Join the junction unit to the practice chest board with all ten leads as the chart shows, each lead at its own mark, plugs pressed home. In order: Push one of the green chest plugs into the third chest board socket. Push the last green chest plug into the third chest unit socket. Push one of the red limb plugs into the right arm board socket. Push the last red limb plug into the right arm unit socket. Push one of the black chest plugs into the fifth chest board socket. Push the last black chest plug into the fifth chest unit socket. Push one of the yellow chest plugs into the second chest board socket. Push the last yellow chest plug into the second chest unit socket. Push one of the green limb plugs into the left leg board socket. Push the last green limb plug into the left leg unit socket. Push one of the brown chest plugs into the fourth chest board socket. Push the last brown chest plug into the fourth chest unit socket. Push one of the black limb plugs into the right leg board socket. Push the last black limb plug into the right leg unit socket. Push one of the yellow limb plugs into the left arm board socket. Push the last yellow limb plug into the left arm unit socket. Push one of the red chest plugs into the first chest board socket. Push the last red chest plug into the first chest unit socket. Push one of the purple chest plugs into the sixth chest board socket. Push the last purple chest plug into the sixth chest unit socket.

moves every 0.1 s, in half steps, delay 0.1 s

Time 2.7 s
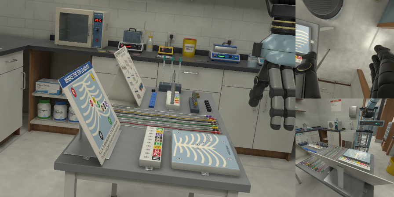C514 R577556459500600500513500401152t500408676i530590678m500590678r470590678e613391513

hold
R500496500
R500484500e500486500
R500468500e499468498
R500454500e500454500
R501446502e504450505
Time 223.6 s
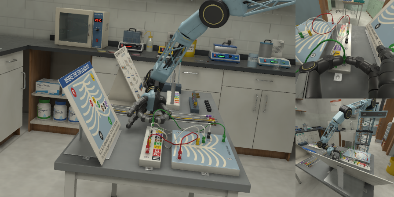C514 R516616606501540408400500499003t500485658i530595677m500511662r470595676e566500614

hold
hold
hold
hold
R501502502
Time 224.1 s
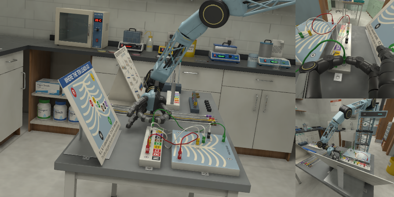C514 R516616606501540408400500499003t500485658i530595677m500511662r470595676e566500614

R502504496
R502506496
R502508499
R501510502
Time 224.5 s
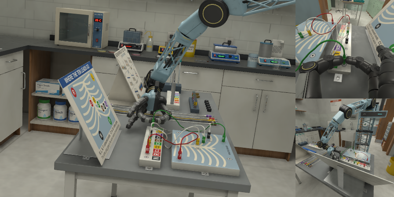C514 R516616605501540409400499499003t500485658i530595677m500511662r470595676e565499614

R500508503
R498510504
R499512506
hold
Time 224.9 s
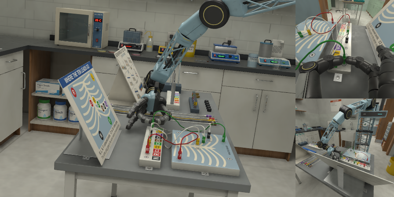C514 R516617605501540409400500499003t500485658i530595677m500511661r470595676e566501614

hold
R500508503
hold
hold
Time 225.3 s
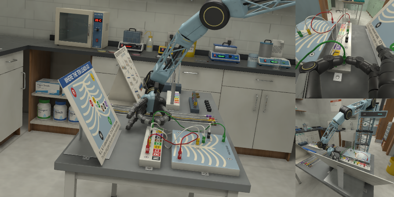C514 R516617606501540409400500499003t500485658i530595677m500511661r470595676e566501614

hold
hold
Rt500512493m500481488
Rt500503498m500495497
Rt500499500m500500501
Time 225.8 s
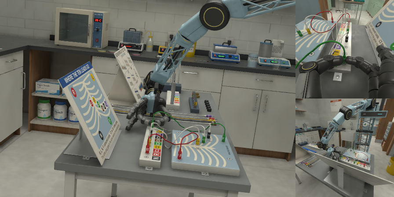C514 R516618606501540409400500499003t500485658i530595677m500511662r470595676e566502614

Rm500501500
Rt500499500m500501500
Rt500499500
Rt500495500m500504500
Rt500493500i500512493m500509499r500512493
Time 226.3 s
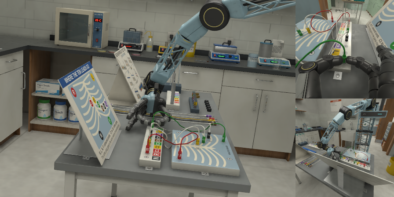C514 R516618606501541409400500499006t500483658i530595677m500513662r470595676e566502614

Rt500495499i500517491m500508498r500518490
Rt500498500i500519489m500504499r500520488
Rt500501500i500516489m500500499r500518488
Ri500509493r500512490
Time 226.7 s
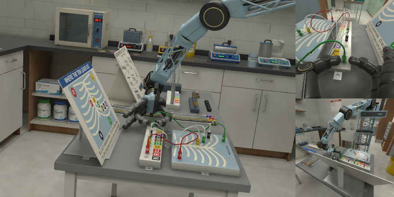C514 R516618606501541409400500499019t500478658i530611668m500520660r470611668e566502614

Ri500507494r500508493
Ri500506495m500499500
Rr500503497
Rr500503497
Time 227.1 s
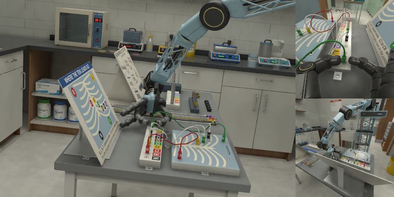C514 R516618606501541409400500499017t500479658i530622660m500519660r470620661e566502614

R500496500504500499500r500503497
R500486497517500500500i500501499r500503497
R500476493530500498500r500503497
R500470490538500497500r500503497
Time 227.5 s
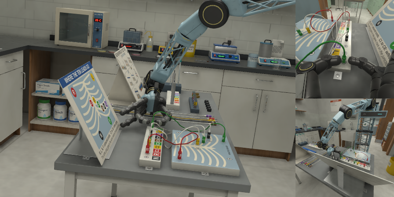C514 R516618606500545411400500499016t500479658i530624657m500519660r470618663e564497612

R501472492535498497500
R500482497522498499500r500505496
hold
R501500502r500505496
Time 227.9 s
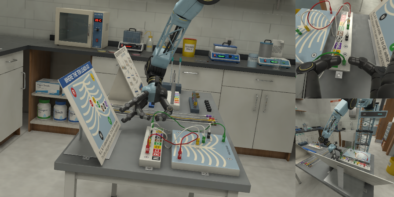C514 R516613605501563422400501500016t500479658i530625657m500519660r470616664e554478601

Rr500505496
Rr500504496
hold
Rt500503500m500497500r500503497
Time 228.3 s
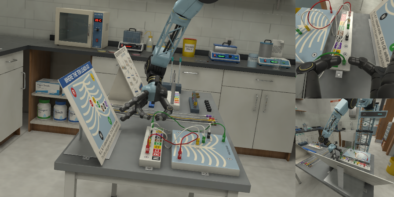C514 R516613605501563422400501499016t500479658i530625657m500519660r470622660e554477600

Rt500505500m500495500
Rm500495500
Rt500504500m500495500
Rt500504500m500495500
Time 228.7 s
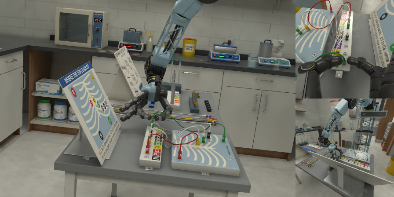C514 R516613605501563422400501499009t500483658i530625657m500515660r470621661e554478600

Rt500504500m500495500
Rt500504500m500495500
Rt500504500m500495500
Rt500505499m500494499
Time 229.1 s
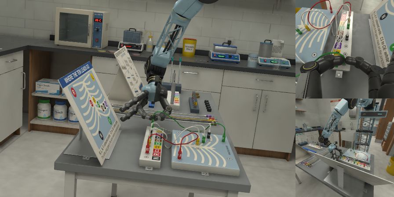C514 R516613605501563422400501499000t500487659i530625657m500510661r470621661e554478600

Rt500506499m500494499
Rt500505497i500498501m500493496r500503497
Rt500509494i500494505m500486491r500499500
Rt500513491i500493506m500479486r500496504
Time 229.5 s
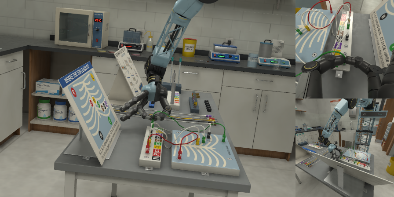C514 R516613605501563422400501499000t500488660i530623658m500509662r470620661e554477600

Rt500514490i500492506m500478485r500494505
R500502500t500515490i500492506m500476484r500494504
R500508500i500492506m500476483r500495504
R498512501t500515489i500492505r500496503
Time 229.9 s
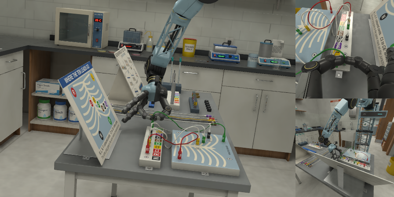C514 R516613605501563422400501499000t500489659i530614665m500508661r470612667e554478600

R500516500t500516489i500492505m500475482r500496503
R500518500i500492505r500498501
R500522500t500516489i500492505m500474482
R500524500t500517488i500492504m500474481
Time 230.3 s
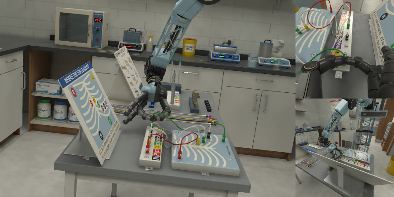C514 R516613605501563422400501499000t500489658i530604672m500508660r470607671e554479601

Ri500495502m500473481r500503498
R501524504t500518488i500496502m500473481
R502524506
R502524506i500497501r500503498
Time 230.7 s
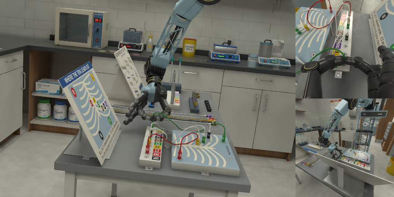C514 R515613605501563422400501499000t500488658i530598675m500507660r470605672e555479600

R502524506
hold
hold
R502524503
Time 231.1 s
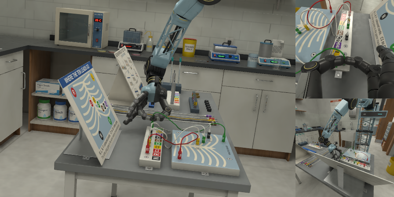C514 R516613605501563422400501499000t500488658i530595676m500507660r470606672e555479601

R503526500
R500526497
R499526498
R498526504
R500526510t500515491i500501500m500477485r500503498
R501526509t500513492i500503499m500480488r500504497
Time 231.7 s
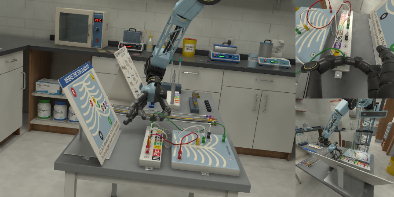C514 R515614605501563422400501499000t500488658i530595676m500507659r470606672e555479600

R504526505t500511494i500505498m500484491r500506496
Rt500509496i500507496m500487494r500507495
Rt500507497i500509495m500491496r500508494
Rt500504499i500510494m500494498r500508494
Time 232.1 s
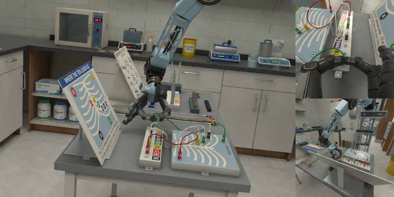C514 R515614605501563422400501499000t500488657i530600674m500507659r470609670e555479601

Ri500510494r500508494
Ri500509495r500509493
R502520503t500504499i500507496m500495499r500508494
R502514503t500499500i500507495m500501500r500505496
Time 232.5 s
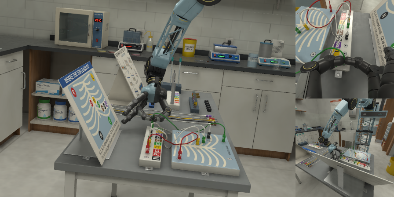C514 R515614605501563422400501499000t500487658i530612667m500508659r470614666e555480601

R502510503t500494500i500509493m500508501r500505496
R501504502t500492501i500509492m500510501r500506494
R500492500t500492501m500509501
R500480500t500493501i500502498m500505500r500504496
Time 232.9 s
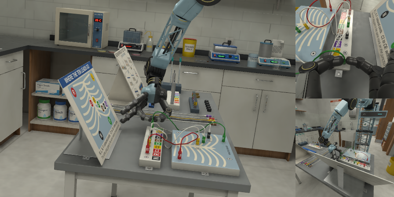C514 R516615606501563423400501499007t500484657i530623659m500514660r470621660e555479601

R500468510t500497500i500505496r500503497
R499460523t500499500i500505496r500503497
R500460537t500501500i500503497
R499466550r500503497
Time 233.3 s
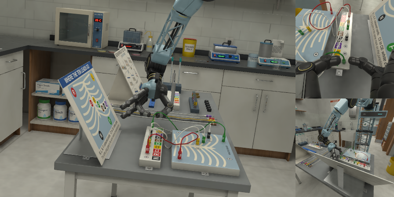C514 R516609608501563423400501499018t500478658i530624657m500519660r470619662e554475601

R501478549i500501499r500506494
R500486537i500503497m500499500
R500492520
Ri500503497
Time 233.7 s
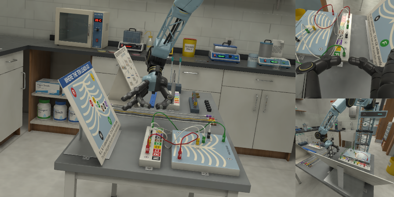C514 R516604617501563422400501499017t500479658i530623659m500519660r470618662e556473605

hold
hold
hold
R504494502503502500500t500498500m500502500
R512486506506508501500t500496500m500504500
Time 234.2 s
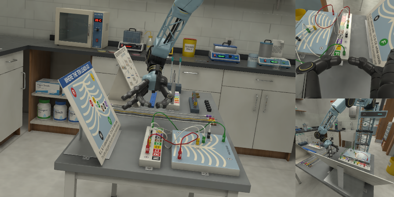C514 R516603617501563422400501499016t500479658i530623659m500518660r470619662e556473606

R525468511511516502500m500504500
R539456516518524501500
R554452523524530500500
R564454527528536497500
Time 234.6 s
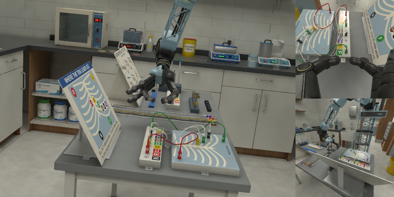C514 R521597620491570429401499512023t500476658i530622659m500522660r470619662e554461603

R575464535529542496500
R587480541534548492500
R602496545538552487500
R611502550540558483500
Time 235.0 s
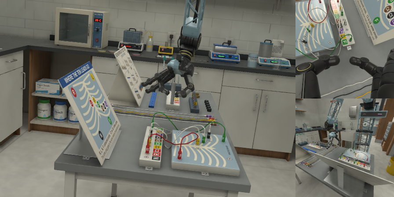C514 R537591628474584452409496542024t500475658i530622659m500522660r470619662e554440597

R619506554541562478500e497460455
R621512558538564474500e491482450
R618516557536562471500e487502448
R614526558532558469500e486520461
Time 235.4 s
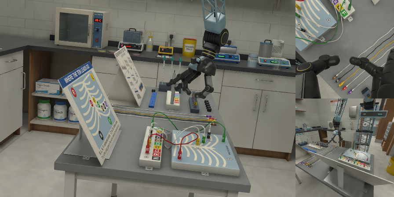C514 R560593640474596487435492575024t500475658i530622659m500522660r470619662e554431590

R608534557526554471500e486536478
R590558548520544476500e486560498
R564578537513530481500e487578509
R539582523508518487500e489584508
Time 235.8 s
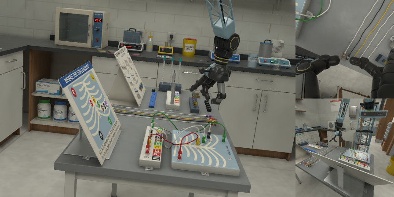C514 R581601651491599509462488592024t500475658i530622659m500522660r470619662e552437586

R523570515504510492500e492574506
R511550509
R505532504
R501516502
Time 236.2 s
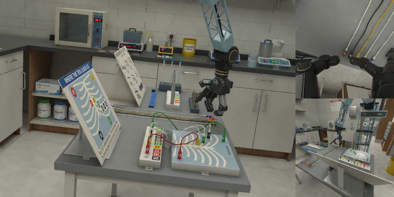C514 R586613654497599512468488594024t500475658i530622659m500522660r470619662e550451589

hold
hold
hold
R500510500
R501520502
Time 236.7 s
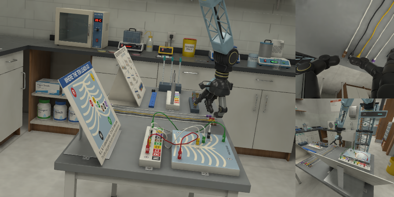C514 R586615654496599512468488594024t500475658i530622659m500522660r470619662e550453589

R500538503500498500500
R498548504
R500546503
R501536502
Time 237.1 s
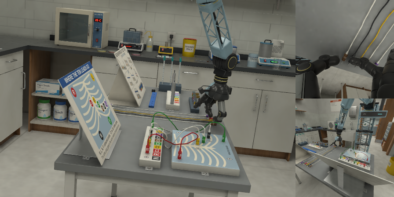C514 R586621655497599512467488594024t500475658i530622659m500522660r470619662e550459591

R502524499e497530490
R500518497e497526485
R498508494e497514485
R499502491e497502490
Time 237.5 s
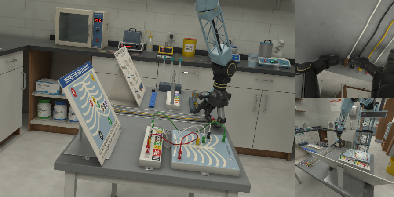C514 R586627655496599512467488594024t500475658i530622659m500522660r470619662e550465590

R499502488e497500490
R498502487e497500490
Rt500499501e497502490
R500502497
